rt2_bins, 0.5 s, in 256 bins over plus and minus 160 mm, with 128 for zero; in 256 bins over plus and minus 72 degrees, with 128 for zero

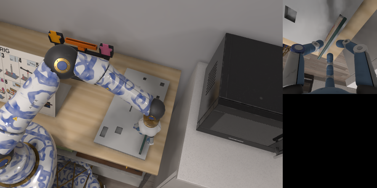R 332 -427 101, 0 -1 -100, -5 -100 1, 35, tips 0 -26 146, 22 13 146, -22 13 146. Base. Camera -3 -415 1018, 49 6 -87, 26 -96 8

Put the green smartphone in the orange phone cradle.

0 129 128 107 129 128 128 192 128 128 128 128 128 128 128 128 128 128 128 128
